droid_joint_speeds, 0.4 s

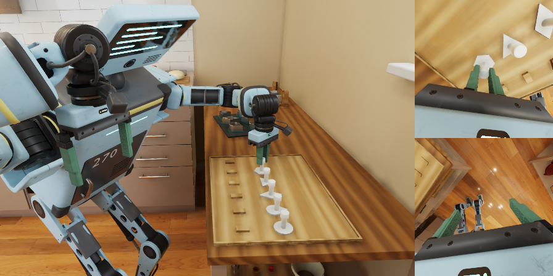R joints 159 57 -87 118 124 -109 68, 378 -261 296, 0 0 -100, 0 -100 0, 110. L joints 106 59 -68 110 -97 100 30, 494 316 58, 1 1 -100, -33 -95 -1, 20. Torso joints 312. Base. Camera 784 -570 549, -46 79 -40, 87 50 -2

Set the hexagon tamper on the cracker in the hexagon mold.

[0.00, 0.00, 0.00, 0.00, 0.00, 0.00, 0.00, 0.00, 0.22, 0.00, 0.14, -0.03, 0.22, 0.28, -0.01, 0.90, 0.000, 0.000, 0.000, 0.000]
